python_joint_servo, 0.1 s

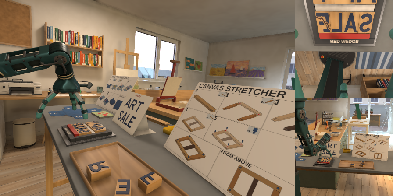R joints -1 16 93 40 -98 110, 479 77 97, 0 0 -100, -17 -99 0, 148, tips 0 -96 146, 82 48 146, -83 48 146. Torso joints 780. Base. Camera 587 -611 271, 32 94 -14, 95 -32 7
arm.servo_j([-0.016, 0.278, 1.622, 0.695, -1.705, 1.918])
arm.gripper.move(0.148)
arm.move_thumb(0.000, -0.096, 0.146)
arm.move_index(0.082, 0.048, 0.146)
arm.move_middle(-0.083, 0.048, 0.146)
torso.move(0.780)
base.move(0.000, 0.000, 0.000)

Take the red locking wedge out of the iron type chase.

arm.servo_j([-0.003, 0.228, 1.619, 0.686, -1.676, 1.875])
arm.move_thumb(0.000, -0.095, 0.146)
arm.move_index(0.082, 0.048, 0.145)
